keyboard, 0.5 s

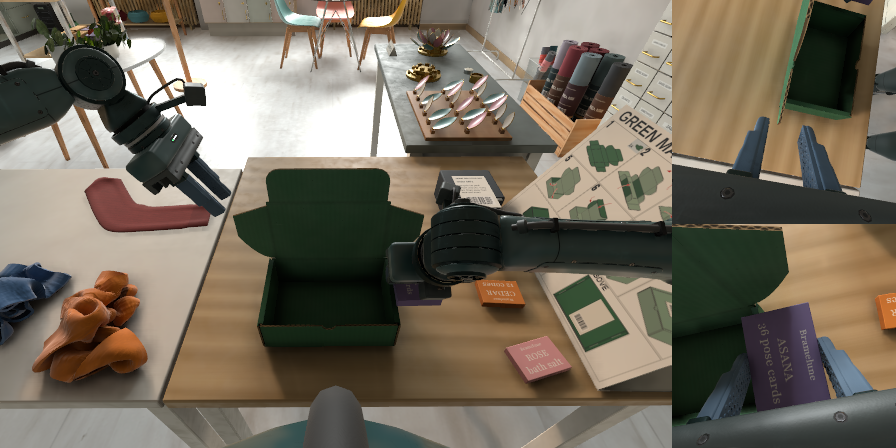R 123 414 326, -1 87 49, 100 0 2, 66. L -181 320 397, 50 86 1, 1 0 -100, 30. Base. Head 0 43. Camera 528, 0 68 73, 100 0 0

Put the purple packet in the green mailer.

R> a123 f31 w1 x5
